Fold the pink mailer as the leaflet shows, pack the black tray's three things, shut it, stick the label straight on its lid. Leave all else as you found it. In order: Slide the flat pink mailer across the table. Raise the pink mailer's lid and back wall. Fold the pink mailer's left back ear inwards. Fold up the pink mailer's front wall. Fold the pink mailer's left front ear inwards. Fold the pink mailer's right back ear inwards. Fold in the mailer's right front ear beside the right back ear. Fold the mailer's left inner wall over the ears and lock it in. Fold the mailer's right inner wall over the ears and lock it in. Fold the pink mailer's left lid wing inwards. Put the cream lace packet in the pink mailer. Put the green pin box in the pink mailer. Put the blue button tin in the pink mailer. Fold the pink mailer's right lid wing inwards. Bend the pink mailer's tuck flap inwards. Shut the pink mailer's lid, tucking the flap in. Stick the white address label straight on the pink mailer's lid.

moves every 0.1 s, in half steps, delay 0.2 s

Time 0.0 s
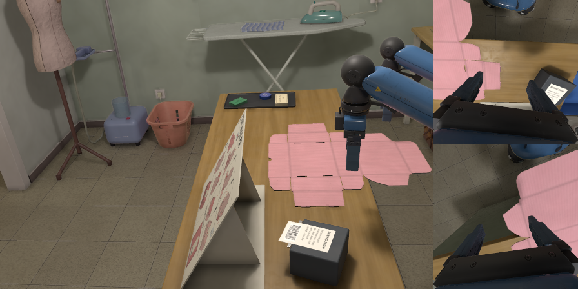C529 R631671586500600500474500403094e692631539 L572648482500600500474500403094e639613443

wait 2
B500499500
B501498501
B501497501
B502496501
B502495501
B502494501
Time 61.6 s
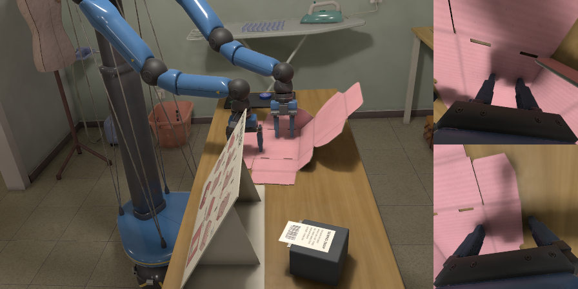C529 R508690577504600500402504517094e434618605 L544689596496597476599500485044e493613665

R510502496516500496500
R508502494525498494500
R507502496534498491500
R506498494534498486500
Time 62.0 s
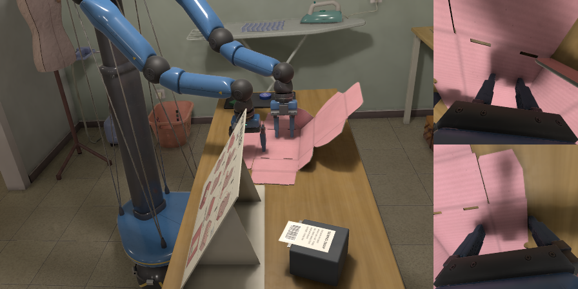C529 R510690577507599508402505517094e436617602 L544689596496597476599500485044e493613665

R506494494528496480500
R506490494515496473500
R504486496505498466500
R503486497498500462500
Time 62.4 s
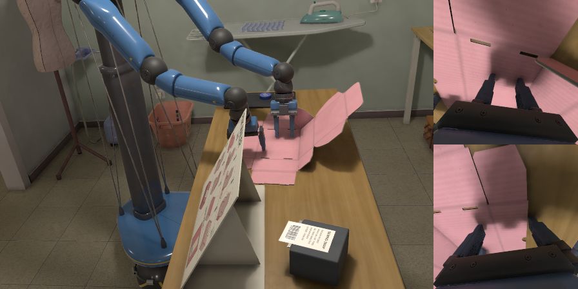C529 R510688576519594530402514517094e431619597 L544689596496597476599500485044e493613665

R503484497495500462500
R506484497495500465500
R507484496494500466500
R510480496494500466500
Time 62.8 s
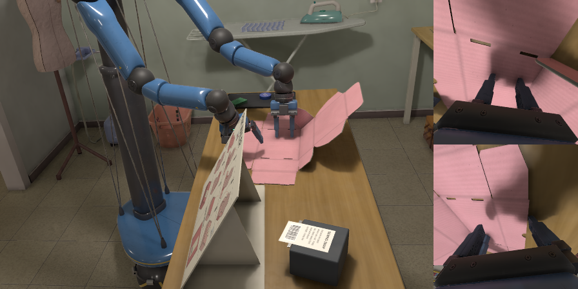C529 R509683577544585529410542516094e416629603 L544689596497597476599500485044e493613665

R514474494496502468486
R521468493493504473500
R528470491490506479461
R541484490484512485500
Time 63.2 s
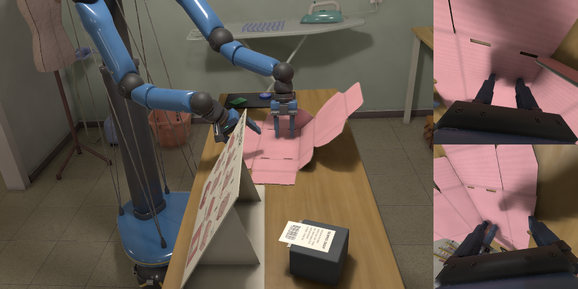C529 R510677576565572525424564514094e407633608 L544689596497597476599500485044e493613665

R549500490482518490460
R552516490480522494467
R551530488482522496500
R547536490483518497500
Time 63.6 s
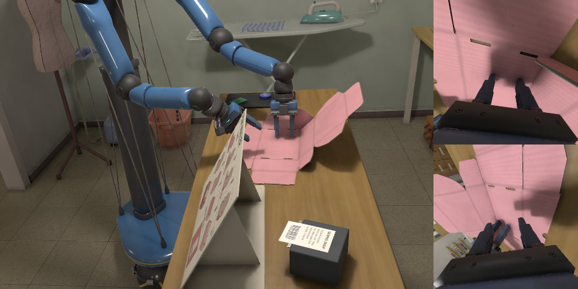C529 R518673575574566508433573513039e407634611 L544689596496597476599500485044e493613665

R541536490487514499500
R532530490493510501500
R521522493497506503500
R507506496500502508500
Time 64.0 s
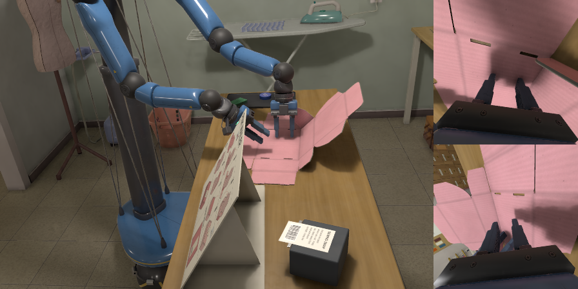C529 R526679574576565491437576512028e411632612 L544689596496597476599500485044e493613665

R494494497503500520500
R480486500504500532500
R463486503507500544500
R452498503509500551500
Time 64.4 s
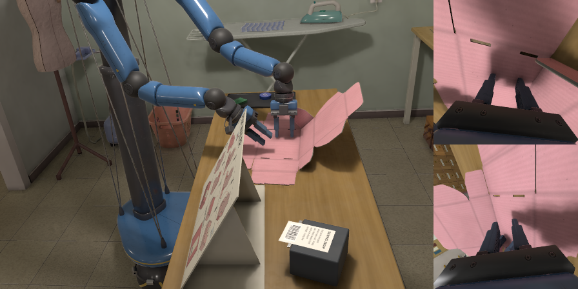C529 R525678574569572490429569513028e414632612 L544689596497597476599500485044e493613665

R451512505510500552494
R462526505509498551500
R479534502507496547500
R496532499506496537500
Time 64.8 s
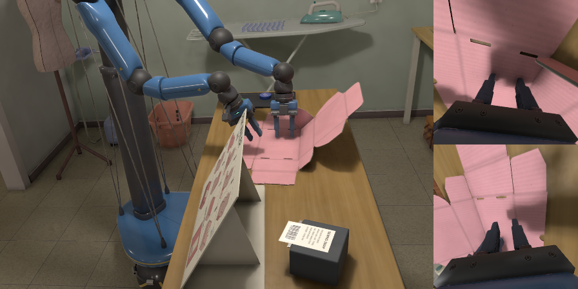C529 R514677576539592495410539516028e420628609 L544689596497597476599500485044e493613665

R507526499504498527478
R508518497503498517500
R507510496501498510500
R507508496501500504500
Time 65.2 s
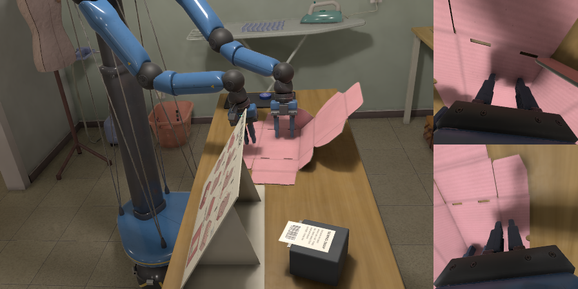C529 R512683577516599498402516515000e430622606 L544689596496597476599500485044e493613665

R507506496
hold
hold
hold
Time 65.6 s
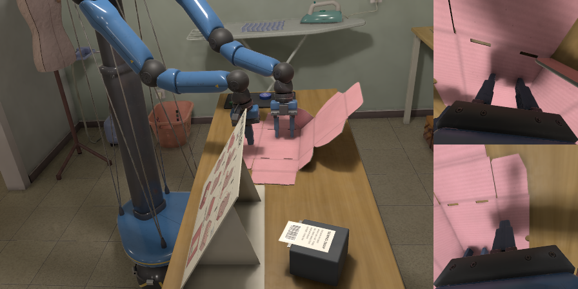C529 R512683577513599499402513515000e431621606 L544689596496597476599500485044e493613665

hold
hold
R510508493
R511510491
R511510491
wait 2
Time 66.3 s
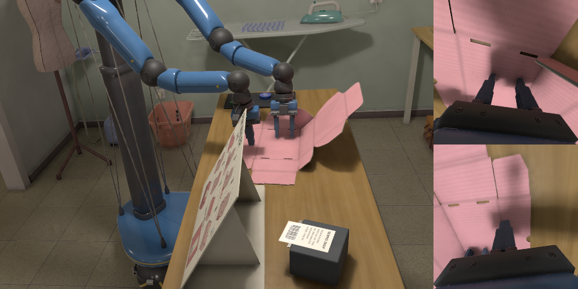C529 R513684576513599499402513515000e432621606 L544689596496597476599500485044e493613665

R507506496
hold
R507506496501500501540
R506508497501500501540
R503508497500502503540 L497544503
R500508497501502504540
R497508497501504504540 L497546503
